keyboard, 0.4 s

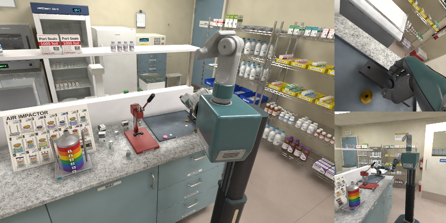R 256 750 1384, 0 100 0, 90 0 43, 35, tips 16 22 124, 21 72 125, 4 71 125, -12 70 121, -28 68 109. Base. Camera 789, 2 45 89, 100 -5 0

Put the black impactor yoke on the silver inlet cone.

> a2 r6 s1 x15 thumb -1 -1 0 index -1 1 0
